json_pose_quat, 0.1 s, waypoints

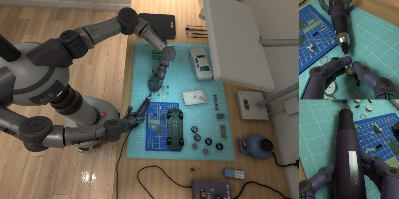R 367 212 22, -1 75 -66, 89 32 34, 25, tips 0 -20 95, 8 18 96, -8 17 97. L 318 344 27, 27 -77 -58, -94 -8 -33, 3, tips 0 9 96, 8 -2 95, -8 -9 97. Camera 519 90 699, -24 28 -93, 69 72 4
{"right": {"position": [0.367, 0.212, 0.022], "rotation": [0.218, -0.469, -0.781, -0.349], "gripper": 0.025, "thumb": [0.000, -0.020, 0.095], "index": [0.008, 0.018, 0.096], "middle": [-0.008, 0.017, 0.097]}, "left": {"position": [0.318, 0.344, 0.027], "rotation": [0.181, 0.605, -0.652, 0.421], "gripper": 0.003, "thumb": [0.000, 0.009, 0.096], "index": [0.008, -0.002, 0.095], "middle": [-0.008, -0.009, 0.097]}}

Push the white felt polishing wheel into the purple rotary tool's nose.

{"right": {"position": [0.367, 0.212, 0.021], "rotation": [0.218, -0.469, -0.781, -0.348], "gripper": 0.012, "thumb": [0.000, 0.009, 0.079], "index": [0.008, -0.009, 0.084], "middle": [-0.008, -0.008, 0.085]}, "left": {"position": [0.319, 0.343, 0.026], "rotation": [0.180, 0.607, -0.650, 0.421], "gripper": 0.000, "thumb": [0.000, 0.008, 0.096], "index": [0.008, -0.003, 0.095], "middle": [-0.008, -0.008, 0.097]}}
